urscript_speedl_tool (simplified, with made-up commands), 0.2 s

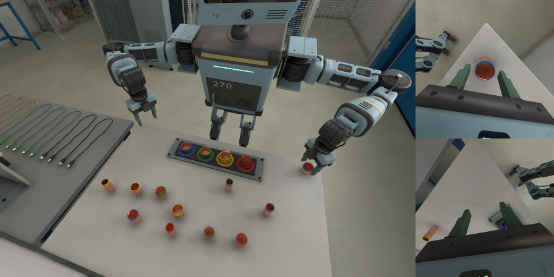R -276 579 622, 0 100 1, 73 -1 68, 65. L 433 679 436, -1 100 -1, 20 -1 -98, 62. Base. Camera 727, 0 75 66, 100 0 0

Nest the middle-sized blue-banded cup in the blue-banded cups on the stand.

right: speedl(in_tool([0.000, 0.000, 0.000, 0.00, 0.00, 0.00]), a=5)
right: rq_move(104)
left: speedl(in_tool([0.001, 0.001, 0.009, 0.00, 0.00, 0.00]), a=5)
left: rq_move(112)
set_base([0.000, 0.000, 0.00])
